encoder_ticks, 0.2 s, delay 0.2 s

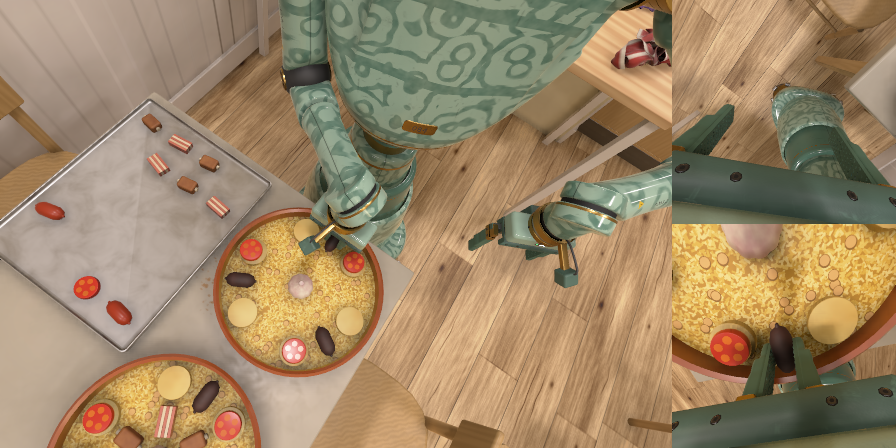R joints 0 -3 -24 110 123 138 -3, 312 -103 822, 0 0 -100, -47 -88 0, 21. L joints 32 52 -59 128 87 -114 103, 301 217 890, 0 -1 -100, 0 -100 1, 110. Torso joints 401. Base. Camera 554 -181 1518, -36 10 -93, -12 98 15
2051,2011,1777,3305,3442,3623,2015,21,2417,2636,1371,3509,3042,750,3217,110,401,0,0,2048

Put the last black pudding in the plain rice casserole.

2043,2012,1780,3285,3480,3568,2054,20,2417,2636,1371,3508,3042,750,3217,110,401,0,0,2048
